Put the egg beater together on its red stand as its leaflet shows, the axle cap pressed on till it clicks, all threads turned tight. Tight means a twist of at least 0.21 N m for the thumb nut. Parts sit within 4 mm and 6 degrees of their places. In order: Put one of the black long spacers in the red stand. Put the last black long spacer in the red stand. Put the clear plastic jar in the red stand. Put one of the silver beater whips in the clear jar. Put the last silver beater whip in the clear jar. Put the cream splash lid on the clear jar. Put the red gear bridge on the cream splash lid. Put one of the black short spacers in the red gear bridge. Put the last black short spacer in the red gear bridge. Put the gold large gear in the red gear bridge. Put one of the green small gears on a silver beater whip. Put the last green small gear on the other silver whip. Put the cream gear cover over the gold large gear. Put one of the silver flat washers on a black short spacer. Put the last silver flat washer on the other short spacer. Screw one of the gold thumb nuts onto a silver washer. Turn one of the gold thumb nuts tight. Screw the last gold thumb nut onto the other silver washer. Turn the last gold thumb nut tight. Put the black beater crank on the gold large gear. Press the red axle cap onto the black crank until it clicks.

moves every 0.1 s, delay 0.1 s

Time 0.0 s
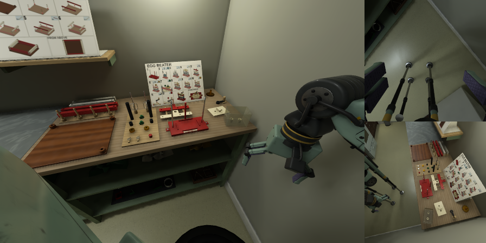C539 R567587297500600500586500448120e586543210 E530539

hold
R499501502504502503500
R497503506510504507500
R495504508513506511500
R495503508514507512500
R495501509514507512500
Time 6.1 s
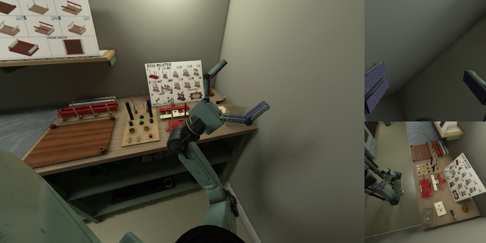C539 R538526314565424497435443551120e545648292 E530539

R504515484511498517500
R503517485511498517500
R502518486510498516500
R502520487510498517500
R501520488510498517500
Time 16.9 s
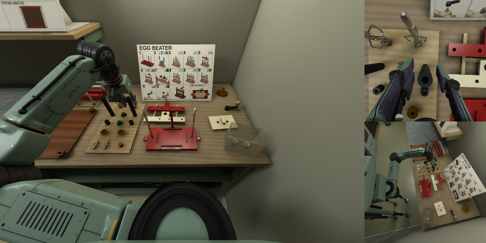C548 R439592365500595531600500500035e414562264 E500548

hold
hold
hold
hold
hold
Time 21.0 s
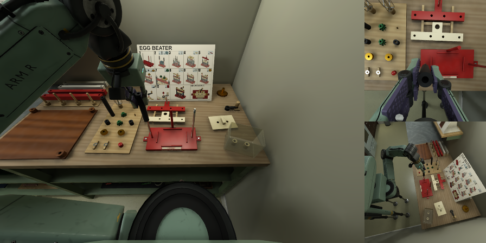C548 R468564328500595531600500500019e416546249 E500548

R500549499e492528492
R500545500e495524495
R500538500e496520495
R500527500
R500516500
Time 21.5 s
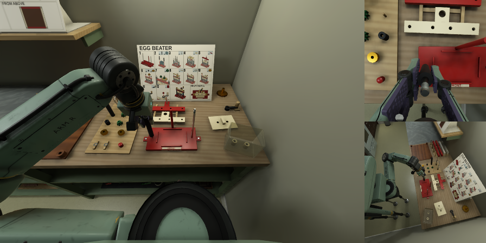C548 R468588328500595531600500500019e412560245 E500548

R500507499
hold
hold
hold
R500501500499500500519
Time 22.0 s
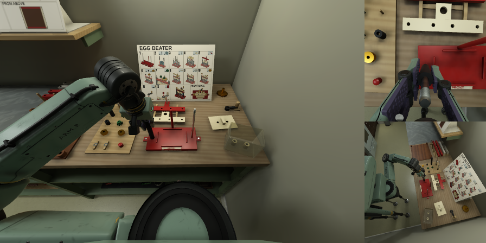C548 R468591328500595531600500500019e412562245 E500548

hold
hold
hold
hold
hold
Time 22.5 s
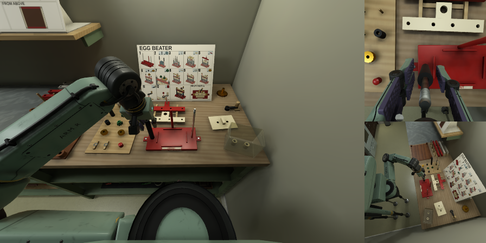C548 R468591328500595530600500500038e412562245 E500548

R500494500
R500484500
R500477500
R500475500
R498475507500499500508e504483507
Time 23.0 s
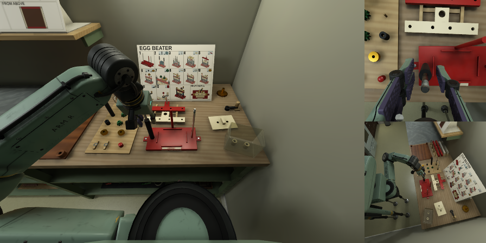C548 R468584328500595530600500500038e412559246 E500548

R495477518e504483513
R487482529500500500500e503489519
R475487538e502495521
R464492540e501500517
R457498534e500504511
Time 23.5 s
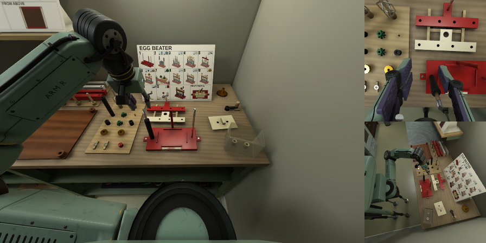C548 R460574342500595530600500500046e414553254 E500548

R452501528e498509506
R449503523e498509504
R448504520e498509502
R446503517e499506503
R445502517e500504506
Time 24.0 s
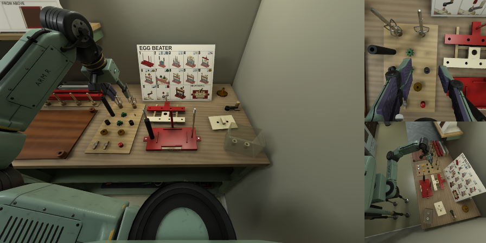C548 R434574356500595530600499500046e414556259 E500548

R446501518e501503509
R454502518501500501500e502501512
R464504517
R478503512
R491502505
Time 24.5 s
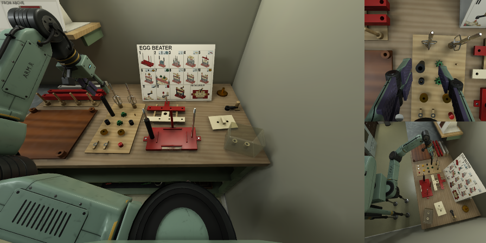C548 R411575365501595530600499500046e415557265 E500548

R498501501
hold
hold
R499513500501500500500
R499526500
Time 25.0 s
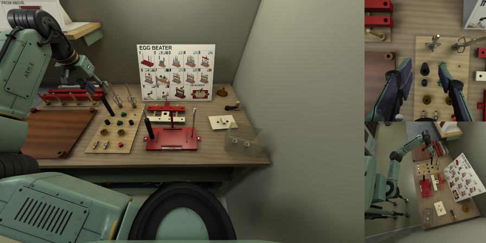C548 R409576366500595531600500500046e415557266 E500548

R499532500e495517492
R500529500e496515493
R500523499e497512495
R500517500
R500510500
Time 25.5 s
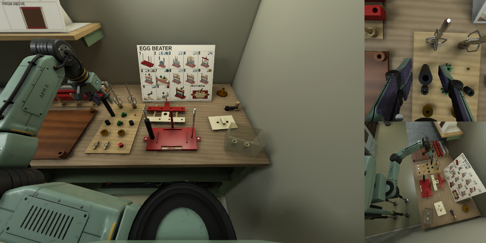C548 R409591366500595531600500500046e413566263 E500548

hold
hold
R500499500500500500462
hold
hold
hold
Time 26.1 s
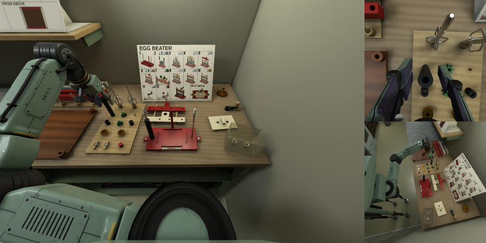C548 R409593366500595531600500500042e413567262 E500548

hold
hold
hold
hold
hold
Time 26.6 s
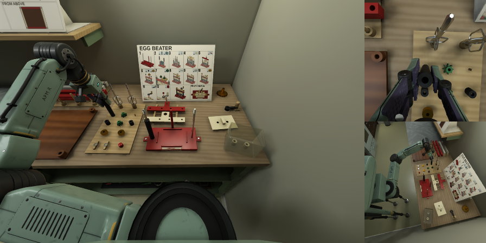C548 R409593366500595531600500500019e413567262 E500548

hold
hold
hold
R500485500
R502470499
R515468494e503481501
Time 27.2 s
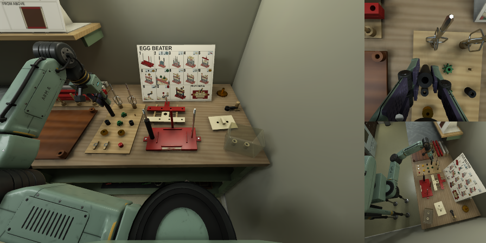C548 R409590366500595531600500500019e413566262 E500548

R528474490e502484494
R538478486e501487491
R544479483e501488492
R547481482e502487494
R548481482e503486496
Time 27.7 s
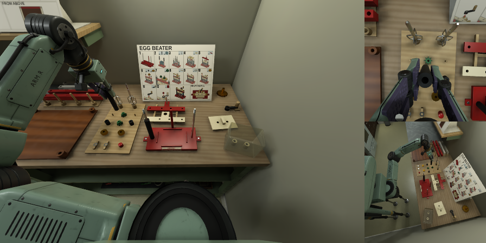C548 R425576360499595532600501500019e414558260 E500548

R548481483e503488499
R548481483e504486501
R548482483e505484502
R549482483e507481504
R549481483e508480506
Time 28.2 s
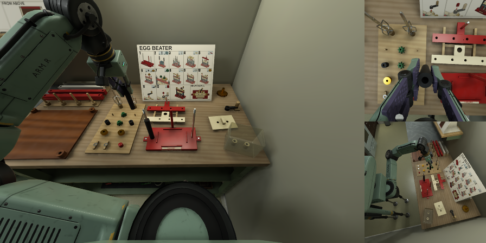C548 R450566350499595532600501500019e416550259 E500548

R550481483e510478508
R549481484e511477510
R549481485e512478514
R550481484e513483522
R548482485e514488528
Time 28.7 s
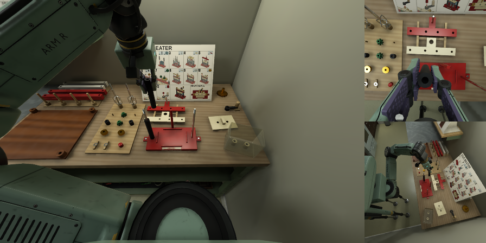C548 R477556341499595532600501500019e421538263 E500548

R548482485e517485529
R550482484e520483530
R549484484500500500500e522479525
R545488485e523477516
R533496488
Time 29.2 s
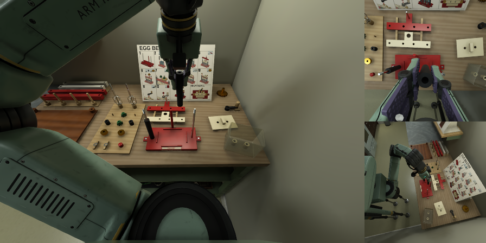C548 R503546332499595532600501500019e431529277 E500548

R521503493
R510503497
R503501499
hold
hold
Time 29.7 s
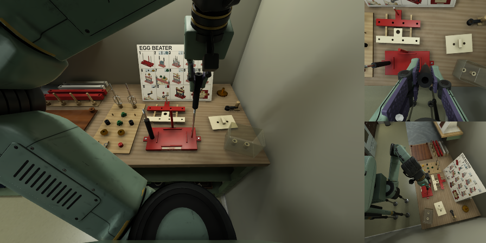C548 R513545328499595532600501500019e436524280 E500548

hold
R500503500
R500505500499500500500
R500507500
R500507500
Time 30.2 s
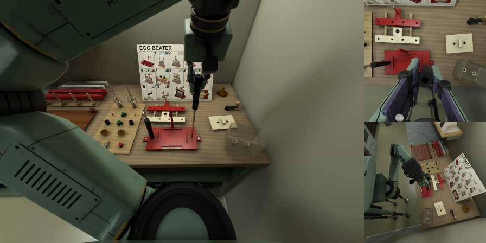C548 R513547328499595531600501500019e436524280 E500548

R500505500
hold
hold
hold
R500517500
R500536500e490512499
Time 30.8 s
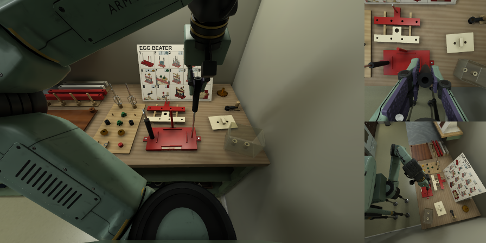C548 R513549328499595531600501500019e435525280 E500548

R499547500e487524508
R500549500e487532517
R500552500
R500550500
R500544500
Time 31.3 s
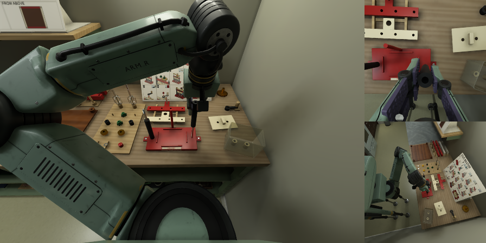C548 R513573328499595530600501500019e430537285 E500548

R500538500
R500527500
R500516500
R500507500
hold
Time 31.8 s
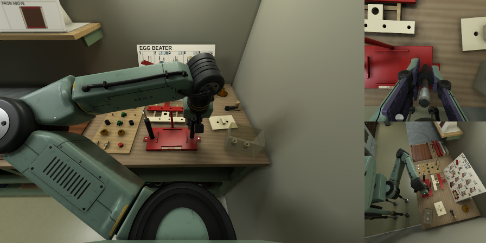C548 R513591328499595531600501500019e427544287 E500548

hold
R500501500500500500519
hold
hold
hold
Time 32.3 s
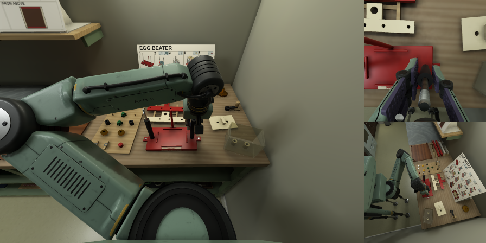C548 R513591328499595531600500500027e427545287 E500548

hold
hold
R500494500e501495497
R500485500
R500477500
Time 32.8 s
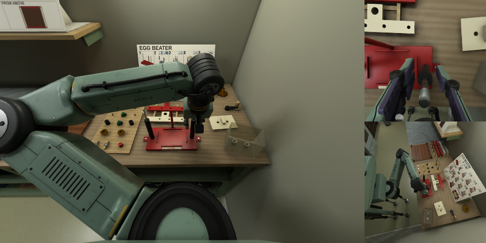C548 R513589328500595531600500500038e427544286 E500548

R500474500
R500478494500498500540
R500484483499495499540
R500490471498490499540e500486486
R501496463496485498540e501483483
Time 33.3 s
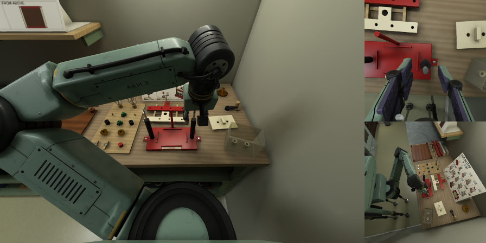C548 R513578323499595530600499506048e428539284 E500548

R504500459495483497540
R506501458495481497540e503490495
R511502459495481497540e507490504
R517505462495481497533e512489513
R524506470495482497500e520487523
